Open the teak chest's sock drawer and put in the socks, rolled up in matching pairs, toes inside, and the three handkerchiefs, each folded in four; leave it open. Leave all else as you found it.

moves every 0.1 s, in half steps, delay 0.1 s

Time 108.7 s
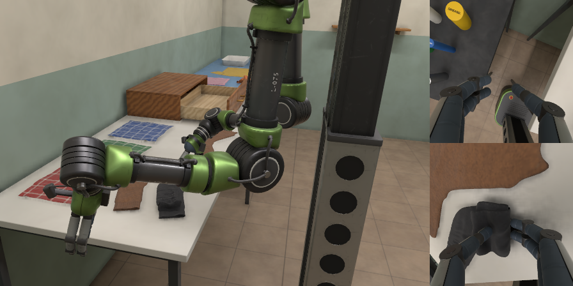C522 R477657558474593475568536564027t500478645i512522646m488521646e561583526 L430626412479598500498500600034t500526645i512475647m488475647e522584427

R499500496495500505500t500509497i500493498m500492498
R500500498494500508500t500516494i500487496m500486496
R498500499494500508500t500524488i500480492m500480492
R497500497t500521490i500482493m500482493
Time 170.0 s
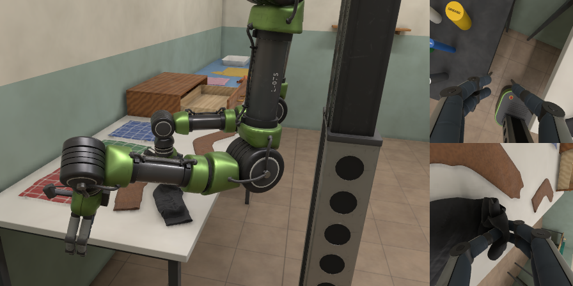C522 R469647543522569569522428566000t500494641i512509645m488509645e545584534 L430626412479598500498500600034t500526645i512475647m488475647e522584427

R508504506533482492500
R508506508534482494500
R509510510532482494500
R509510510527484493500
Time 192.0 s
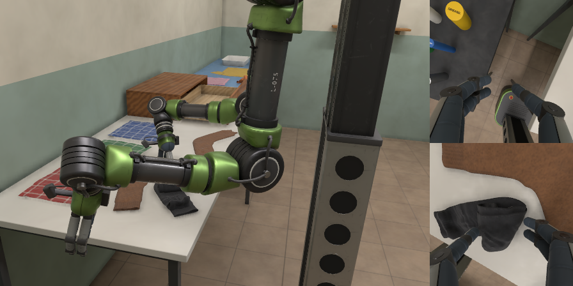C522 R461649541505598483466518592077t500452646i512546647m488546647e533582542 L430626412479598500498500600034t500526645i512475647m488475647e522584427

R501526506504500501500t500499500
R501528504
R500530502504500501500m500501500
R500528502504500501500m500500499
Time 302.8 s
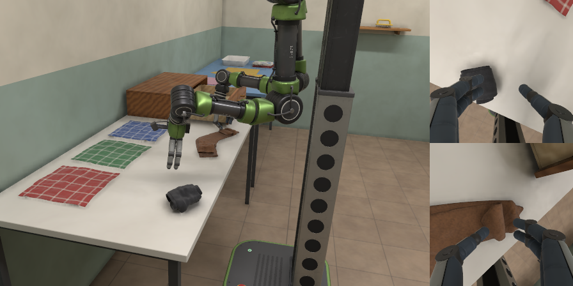C522 R516648683523595522569468565042t500470645i512528646m488529646e588583637 L467629528486599498485500599060t500539646i512462647m488462646e558584540

R528504524480500521500t500495500i500505500m500505500
R528504524479500523500i500504500m500504500
R528506524479500523500t500495500i500506500m500505500
R528506524479500523500i500504500m500504500
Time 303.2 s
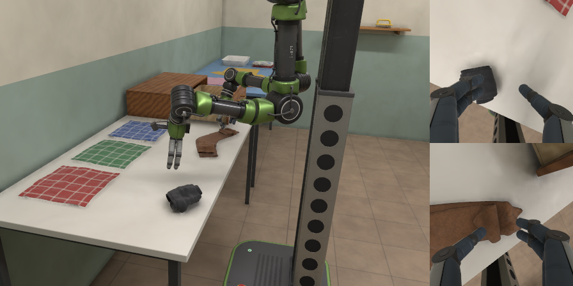C522 R520649687511599511572485568051t500465645i512533646m488533646e588582633 L467629528486599498485500599060t500539646i512462647m488462646e558584540

R528506524480500521500t500495500i500506500m500506500
R526506525480500521500i500504500m500504500
R526518523482500519500t500496500i500504500m500504500
R523528521485500516500
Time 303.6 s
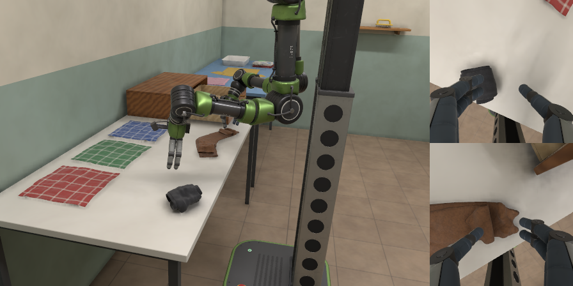C522 R524650690498600498572502569061t500460645i512539646m488539646e584582631 L467629528486599498485500599060t500539646i512462647m488462646e558584540

R518540514
R510542508
R504532501
hold
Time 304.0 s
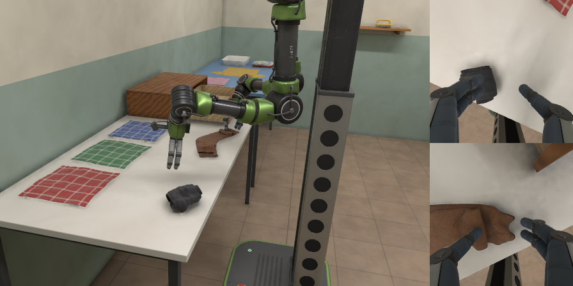C522 R527657693493599493572510569065t500458645i512540646m488540646e580583633 L467629528486599498485500599060t500539646i512462647m488462646e558584540

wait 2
R502500500
hold
R500500498t500503500i500498500m500498500
R499500496t500510499i500493500m500493500
R497500497t500518497i500486499m500486499
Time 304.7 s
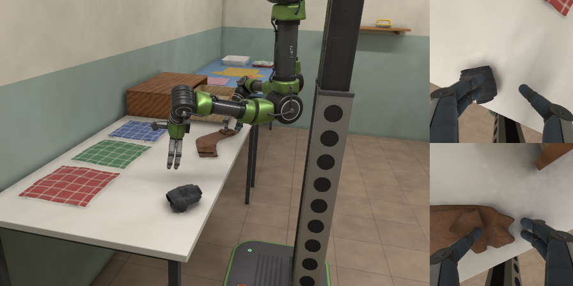C522 R526658693493600493572510569064t500459645i512540646m488540646e580583633 L467629528486599498485500599060t500539646i512462647m488462646e558584540

R497500495498500502500t500529492i500477495m500477495
R497500495t500522494i500481496m500481496
R497498495497500503500t500490502i500505501m500506501
R497498495t500483505i500510503m500511503
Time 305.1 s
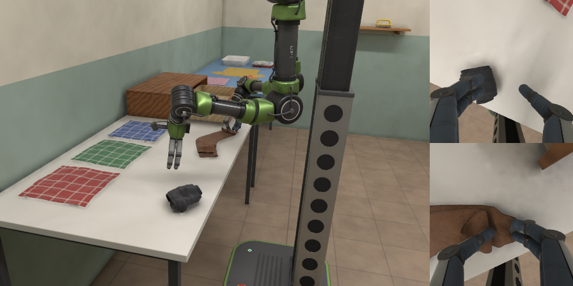C522 R526658692492599493572510569019t500484640i512521643m488520643e580583633 L467629528486599498485500599060t500539646i512462647m488462646e558584540

R497498495498500502500t500484505i500511503
R497500495498500502500t500497502i500502501m500502501
R497500495
R497500495497500503500t500504500i500497500m500496500
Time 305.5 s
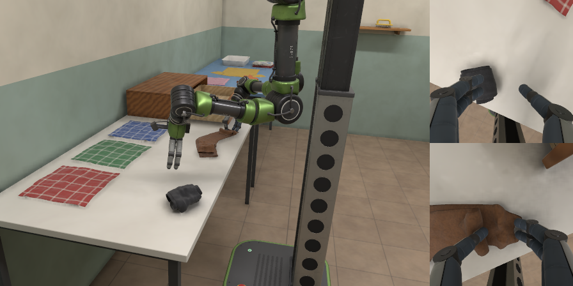C522 R525658691491599492572512568044t500469645i512530646m488531646e580583633 L467629528486599498485500599060t500539646i512462647m488462646e558584540

R497500495497500505500t500507498i500494499m500494499
R497500497495500505500t500503500i500498500m500497500
R497500497495500505500
R497500497495500505500t500507498i500495499m500494499
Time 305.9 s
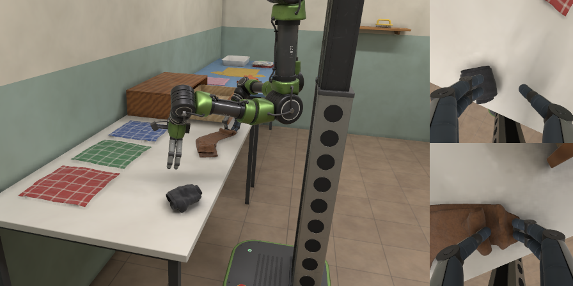C522 R524658690489599490572515568034t500474644i512526646m488526646e580583633 L467629528486599498485500599060t500539646i512462647m488462646e558584540

R497500495495500505500t500502501i500498501m500498501
R497500495495500505500t500503501i500497501m500496501
R497500495495500505500t500502502i500498501m500497501
R497500495495500505500t500504501i500496501m500495500
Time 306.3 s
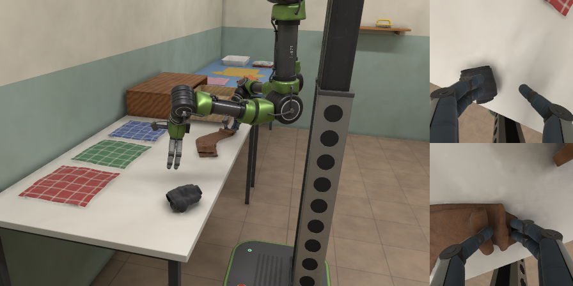C522 R523658689486598487571519568029t500477645i512523646m488523647e580583634 L467629528486599498485500599060t500539646i512462647m488462646e558584540

R495500495495500505500t500505500m500494500
R497500495495500505500t500506500i500496501m500495500
R497500497495500505500i500495500m500495500
R499500496495500505500t500505500i500495500m500495500
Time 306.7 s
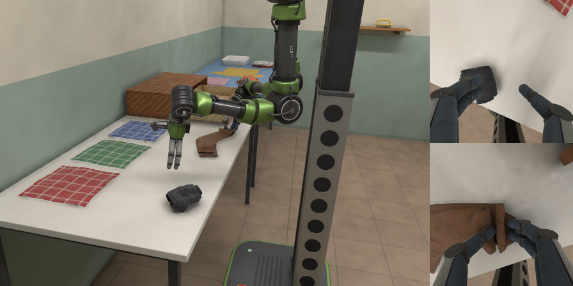C522 R522658689484597485571522567019t500482646i512519647m488518647e579583634 L467629528486599498485500599060t500539646i512462647m488462646e558584540

R497500497495500505500i500495500
R499500496495500505500t500504500i500495500m500495500
R499500496495500505500t500504498i500498499m500497499
R499498496t500516492i500489495m500487495
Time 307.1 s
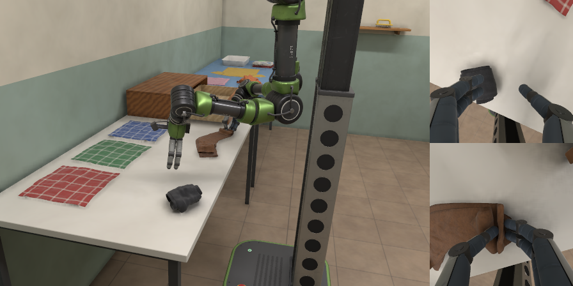C522 R522658688481596482570526567009t500487646i512513647m488513647e579583635 L467629528486599498485500599060t500539646i512462647m488462646e558584540

R497496497502500500500t500526485i500480491m500479490
R497496497503500497500t500527483i500478489m500477488
hold
Rm500479489
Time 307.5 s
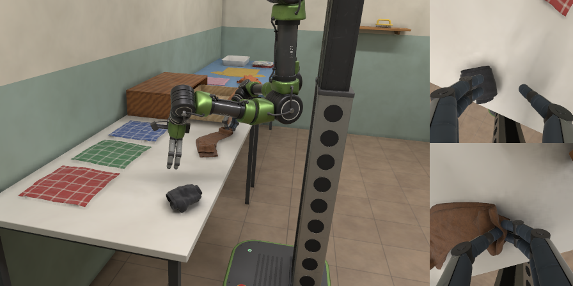C522 R521658687480596482570527566000t500494642i512507644m488508645e579583635 L467629528486599498485500599060t500539646i512462647m488462646e558584540

hold
Rt500524485
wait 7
R502498500503500497500
R500498498505500495500
R500496498508500492500
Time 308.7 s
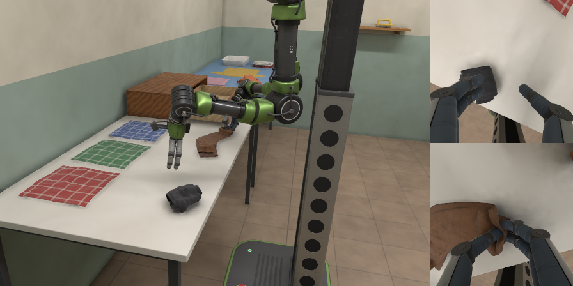C522 R521658687481597482570526567000t500494642i512507644m488508645e579583635 L467629528486599498485500599060t500539646i512462647m488462646e558584540

R500496498510500490500
R499496496513500487500
R499494496515500484500
R499494496514500482500
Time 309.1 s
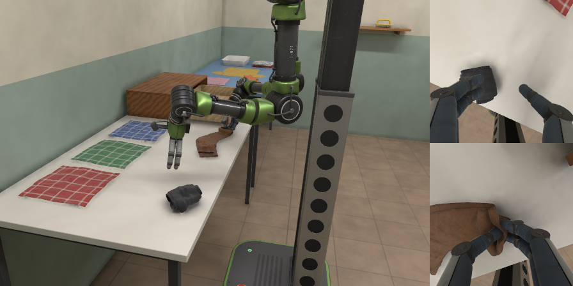C522 R521657687487598488571518568000t500494642i512507644m488508645e581583633 L467629528486599498485500599060t500539646i512462647m488462646e558584540

R499494496515500484500
R497494497515500484500
R497494497517500484500
R497492497517500484500
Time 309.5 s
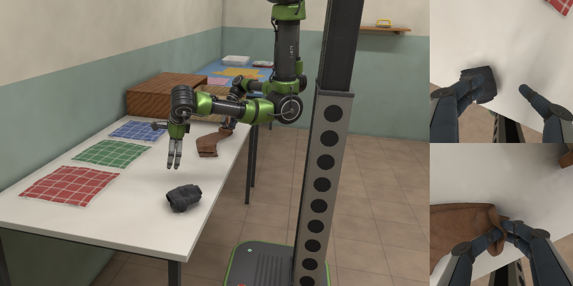C522 R520657687497600496572505569000t500495642i512507644m488508645e583583632 L467629528487599498485500599060t500539646i512462647m488462646e558584540

R497492495517500484500
R497494495515500484500
R497494495515502484500
R497494495515500484500
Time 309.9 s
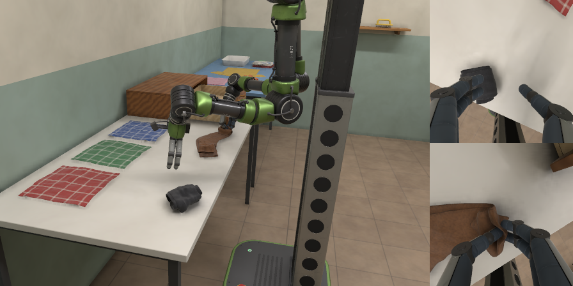C522 R520655686506600506572491569000t500495642i512507644m488508645e586582632 L467629528486599498485500599060t500539646i512462647m488462646e558584540

R496492493517500484500
R494492493517500484500
R494492493517500484500
R494492493515500484500
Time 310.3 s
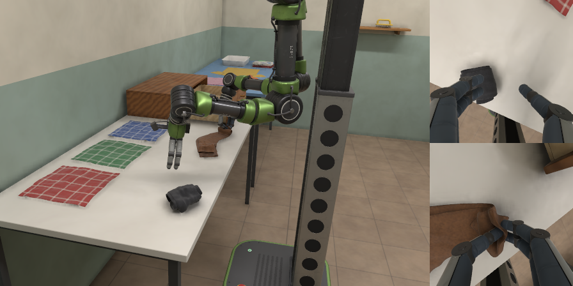C522 R519654685516598515571478567000t500495642i512507644m488509645e588582634 L467629528487599498485500599060t500539646i512462647m488462646e558584540

R494492493514500482500
R494494493514500482500
R494494493517500484500
R494494491517500484500
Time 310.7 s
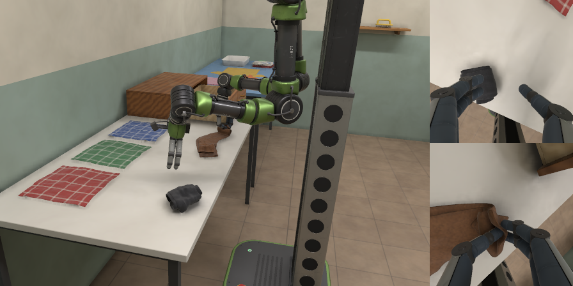C522 R518653685525594524568465565000t500495642i512508644m488509645e588583637 L467629528486599498485500599060t500539646i512462647m488462646e558584540

R491494490515500484500
R491494490515500484500
R491494490515500484500
R490494490517500484500
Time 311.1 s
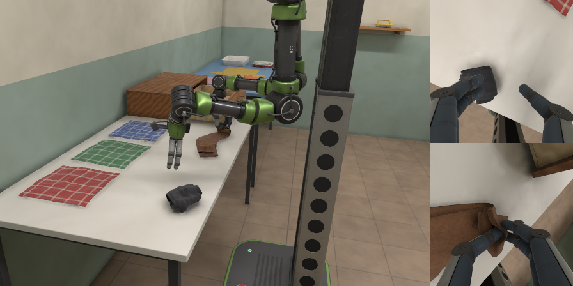C522 R517652683534588532564453561000t500495642i512508644m488509645e586583639 L467629528486599498485500599060t500539646i512462647m488462646e558584540

R490496490517500484500
R489498488516500482500
R489498486514500482500
R487500487514500482500
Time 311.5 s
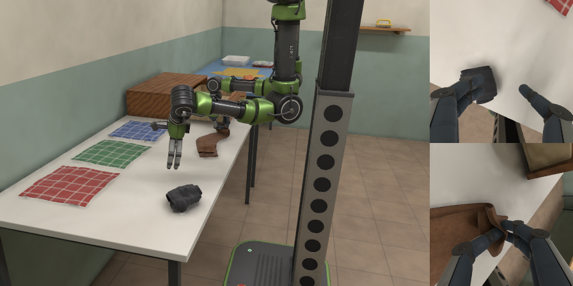C522 R515652682542581540559442556000t500495642i512508644m488509645e583584642 L467629528487599498485500599060t500539646i512462647m488462646e558584540

R486502485515500484500
R484506483515500484500
R481508482515500484500
R479512478513500487500
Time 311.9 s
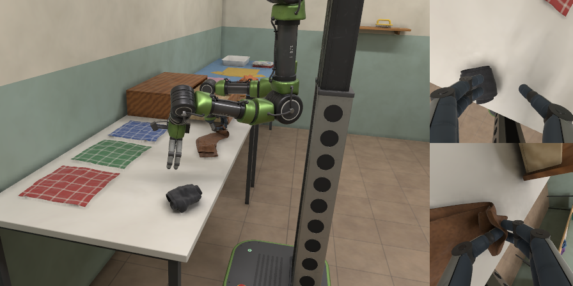C522 R513652679550573547553431550000t500495642i512508644m488509645e577584645 L467629528487599498485500599060t500539646i512462647m488462646e558584540

R478516476512500489500
R481516478508500492500
R484514483
R491510490
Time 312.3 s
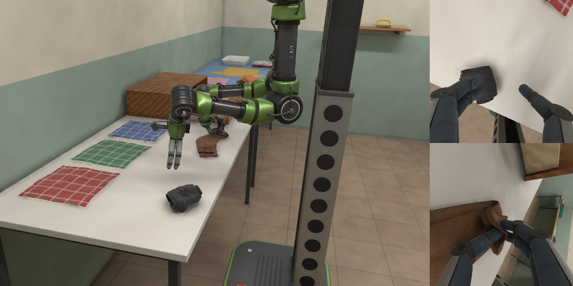C522 R509654676555565552547424545000t500495642i512508644m488509646e570584646 L467629528487599498485500599060t500539646i512462647m488462646e558584540

hold
hold
hold
R495494495498500502500
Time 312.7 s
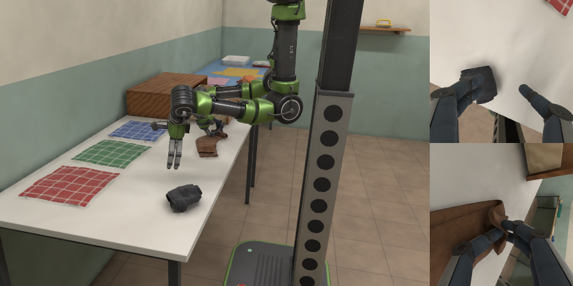C522 R508655675556564553547423544000t500495642i512508644m488509646e568584646 L467629528486599498485500599060t500539646i512462647m488462646e558584540

R490490490494500508500t500521487i500482491m500480489
R490488490485500516500t500519489i500485493m500482491
R496490493477500526500t500516491i500487494m500484492
R500492498470500531500t500511495i500491496m500488495
